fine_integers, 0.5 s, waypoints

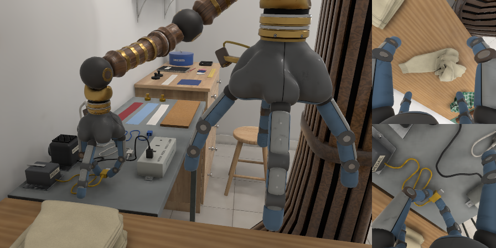R 579 277 43, 0 0 -100, -100 -1 0, 16, tips 0 -17 178, 135 0 166, 0 18 179, -135 0 166. L 166 600 271, 0 -1 -100, 0 -100 1, 195, tips 0 110 179, 110 0 179, 0 -110 179, -110 0 179. Camera 213 1013 484, 16 -92 -35, -98 -18 2
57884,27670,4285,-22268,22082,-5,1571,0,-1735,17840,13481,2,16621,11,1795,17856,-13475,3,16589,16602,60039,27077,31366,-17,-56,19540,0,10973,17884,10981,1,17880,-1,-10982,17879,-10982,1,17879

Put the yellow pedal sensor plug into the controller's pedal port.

51163,22877,13206,-17096,26347,-45,90,0,-1202,17578,12145,3,17484,49,1002,17471,-12300,3,17312,16590,59981,27097,31373,-17,-51,19540,0,10973,17884,10981,1,17880,-1,-10982,17879,-10984,1,17879
